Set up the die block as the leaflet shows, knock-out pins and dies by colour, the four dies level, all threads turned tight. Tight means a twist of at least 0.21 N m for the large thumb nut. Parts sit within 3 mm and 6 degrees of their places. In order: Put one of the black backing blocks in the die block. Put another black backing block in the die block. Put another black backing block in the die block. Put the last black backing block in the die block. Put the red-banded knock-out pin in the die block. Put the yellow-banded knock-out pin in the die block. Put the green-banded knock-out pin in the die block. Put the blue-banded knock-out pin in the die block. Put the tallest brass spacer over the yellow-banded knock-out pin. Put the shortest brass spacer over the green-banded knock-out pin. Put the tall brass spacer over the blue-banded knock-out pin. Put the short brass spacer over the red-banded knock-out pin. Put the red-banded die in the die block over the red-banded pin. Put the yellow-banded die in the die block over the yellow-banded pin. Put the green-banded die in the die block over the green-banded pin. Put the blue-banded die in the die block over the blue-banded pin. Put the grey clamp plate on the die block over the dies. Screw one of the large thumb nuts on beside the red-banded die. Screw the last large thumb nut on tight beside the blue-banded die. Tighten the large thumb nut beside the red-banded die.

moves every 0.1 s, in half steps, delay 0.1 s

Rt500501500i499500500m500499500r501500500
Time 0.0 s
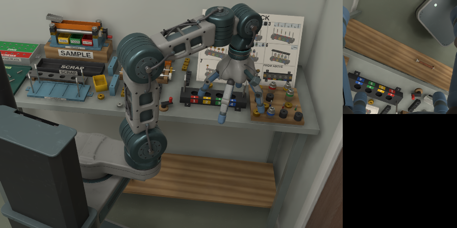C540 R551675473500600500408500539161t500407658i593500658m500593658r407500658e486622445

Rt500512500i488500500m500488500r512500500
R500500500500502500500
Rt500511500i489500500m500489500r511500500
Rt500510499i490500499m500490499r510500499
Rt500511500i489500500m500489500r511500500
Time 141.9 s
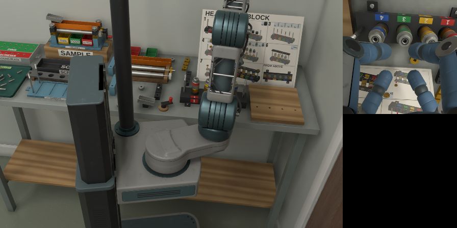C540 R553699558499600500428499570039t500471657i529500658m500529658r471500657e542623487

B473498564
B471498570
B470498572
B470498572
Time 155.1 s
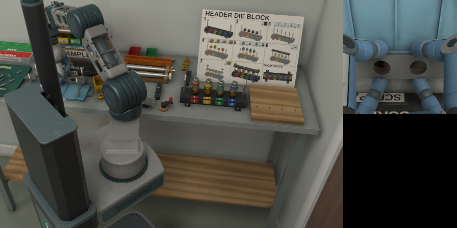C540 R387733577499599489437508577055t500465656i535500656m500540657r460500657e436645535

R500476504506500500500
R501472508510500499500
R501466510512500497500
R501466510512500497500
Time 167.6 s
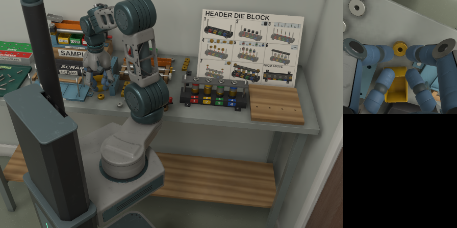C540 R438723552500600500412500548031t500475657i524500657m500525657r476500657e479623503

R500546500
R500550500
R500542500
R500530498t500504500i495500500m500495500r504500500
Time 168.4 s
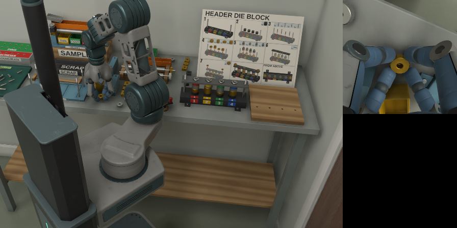C540 R438735551500600501413499549025t500479657i522500658m500522658r478500658e474625508

Rt500508496i485500493m500485493r515500493
Rt500512493i479500489m500479489r520500489
R500494500t500511494i481500490r519500490
R500470500m500481490
R500442500
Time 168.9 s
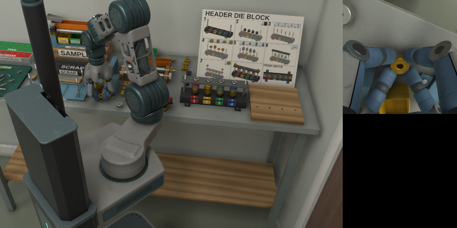C540 R438734552500600501413500549022t500480656i520500657m500521657r480500657e476624507

R502416498
R508404499498496500500
R540420501498478498500
R576442504500458498500
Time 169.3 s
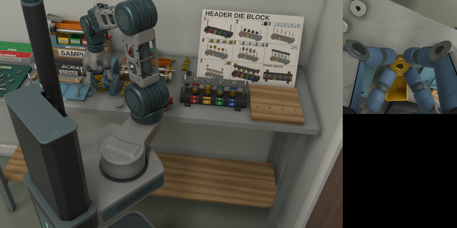C540 R439716551500600501411499546022t500480656i520500657m500521657r480500657e483622499

R598460505500448500500
R604470504500444500500
R606478506500444498500
R606480506500446498500
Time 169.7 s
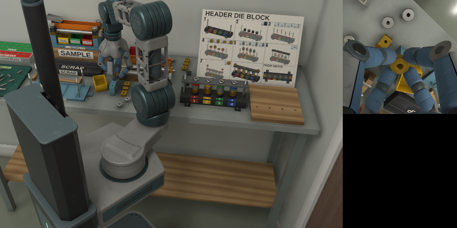C540 R460708553499600501400499509022t500480656i520500657m500521657r480500657e494622490

R606480504498446498500
R604482504500444498500
R604482504500444498500
R606482504500446500500
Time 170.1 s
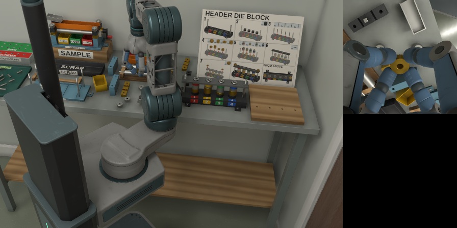C540 R483703554500600501405500468022t500480656i520500657m500521657r480500657e501622485

R606482504500446500500
R604482504500444498500
R602482503500444498500
R596482505500446498500
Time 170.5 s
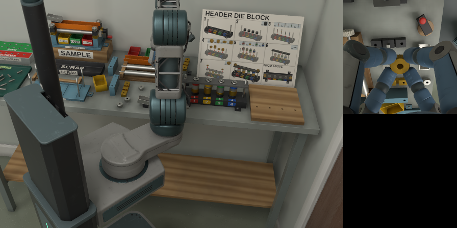C540 R506699555500600500426500433022t500480656i520500657m500521657r480500657e506622484

R578486504500446498500t500510496m500481490
R556490502502448498500
R530494500500468498500
R510498501500488500500
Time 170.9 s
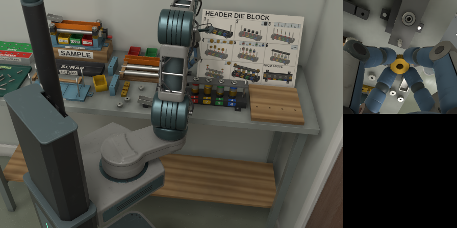C540 R521697556500600500456500410022t500480656i520500657m500520657r480500657e509623485

hold
hold
R498510502500506498500
R500522504500510498500
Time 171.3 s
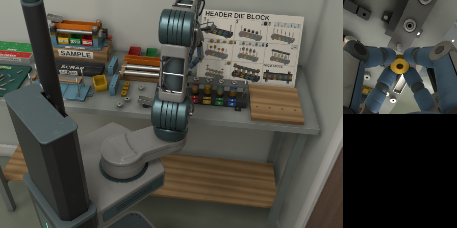C540 R522697556500600500457500410022t500480656i520500657m500521657r480500657e509623485

R500530502500510500500
R500532500500508500500
R500532500
R500530500
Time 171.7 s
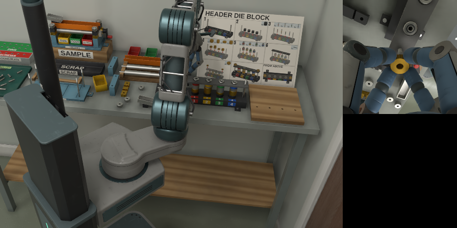C540 R522704556500600500451500413022t500480656i520500657m500521657r480500657e509623487

R500526500
R500522500
hold
R500502500
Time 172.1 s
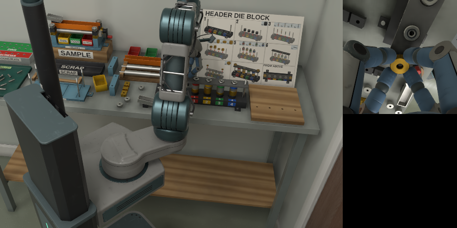C540 R522709556500600500451500413022t500480656i520500657m500520657r480500657e510624488

hold
hold
R500500500502524500500
R500500500502568500500
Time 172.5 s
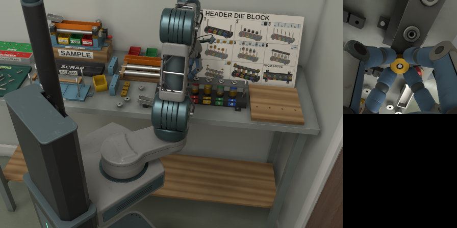C540 R522709556500600501445501416022t500480656i520500657m500520657r480500657e510623488

R500502500500598500500
R500502502500608502500
R500504502500610500500
R500502502500610500500
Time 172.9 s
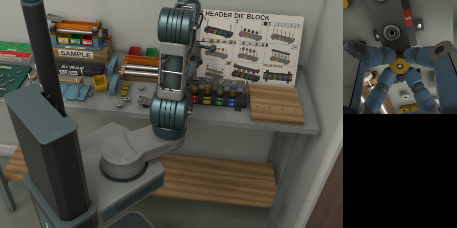C540 R522709556500600501402500478022t500480656i520500657m500520657r480500657e508623488

R500502502500608500500
R500502502500608500500
R500502502500610500500
R500504502502610500500
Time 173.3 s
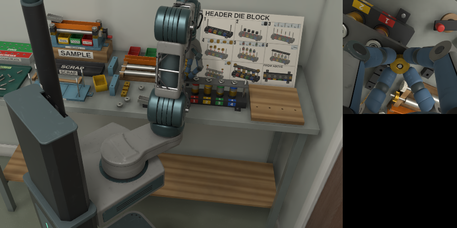C540 R522709556501600500417500556022t500480656i520500657m500520657r480500657e506623489

R500502502502608500500
R500502502500608500500
R500502502500608500500
R500502502500610500500
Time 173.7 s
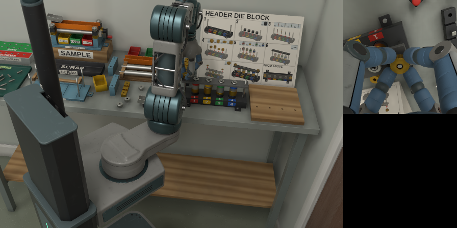C540 R521709556501600500483500599022t500480657i520500657m500520657r480500657e503622490

R500502502500610500500
R500502502500608500500
R500502500502608500500
R500502500502610500500
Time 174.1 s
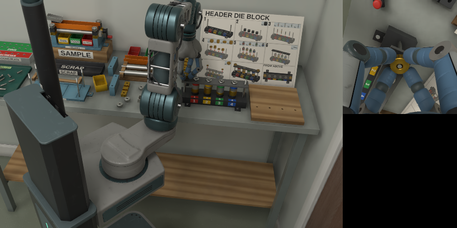C540 R521709556501600500561499580022t500480656i520500657m500520657r480500657e500622491

R500502500500610500500
R500502500500608502500
R500502500500608500500
R500502500500608500500
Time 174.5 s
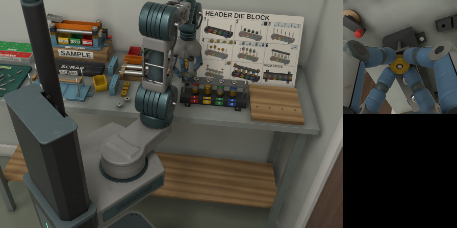C540 R522709556500600500599500510022t500480656i520500657m500520657r480500657e496622493

R500502500500610500500
R500502500502610500500
R500502500500608500500
R500502500500608500500
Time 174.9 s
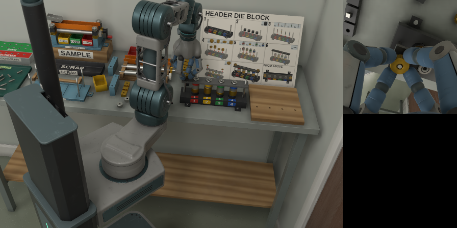C540 R522709556500600500576500435022t500480656i520500657m500520657r480500657e491622495

R500502500500610500500t500505498i490500496m500490496r509500496
R500502500500610500500t500501500i500500501m500501500r499500500
R500502500500584500500t500498500i502500500m500502500r498500500
R500502500500540500500t500497500i503500500m500503500r497500500
